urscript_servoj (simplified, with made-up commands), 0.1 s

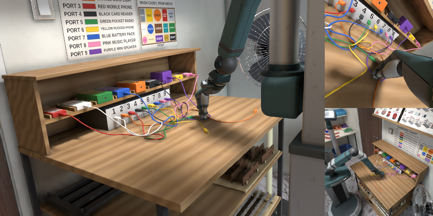R joints -67 53 101 -11 3, 279 561 796, -3 3 -100, 43 90 1, 0, tips 14 41 126, 23 46 124, 7 50 126. Torso joints 645. Base. Camera -647 7 1117, 75 61 -25, 61 -79 -8
servoj([-1.1697, 0.9246, 1.7561, -0.1989, 0.0579])
rq_move(255)
set_thumb([0.014, 0.041, 0.126])
set_index([0.023, 0.046, 0.124])
set_middle([0.007, 0.050, 0.126])
set_torso([0.645])
set_base([0.000, 0.000, 0.0000])

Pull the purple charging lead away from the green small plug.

servoj([-1.1691, 0.9007, 1.7649, -0.1840, 0.0582])
set_thumb([0.017, 0.063, 0.118])
set_index([0.021, 0.040, 0.122])
set_middle([0.005, 0.039, 0.121])
